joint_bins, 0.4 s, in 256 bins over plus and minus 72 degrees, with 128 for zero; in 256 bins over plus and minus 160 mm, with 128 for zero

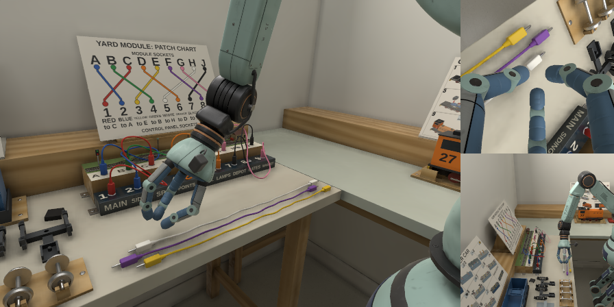R joints -6 32 124 74 39 -93, 370 200 59, -2 61 -79, 85 42 31, 21, tips 0 -19 147, 16 9 146, -16 9 147. Torso joints 271. Base. Camera -39 349 326, 76 -56 -33, -58 -81 4

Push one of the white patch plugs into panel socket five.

122 136 126 141 125 120 39 128 128 128 128 128 128 128 128 128 128 128 128 128
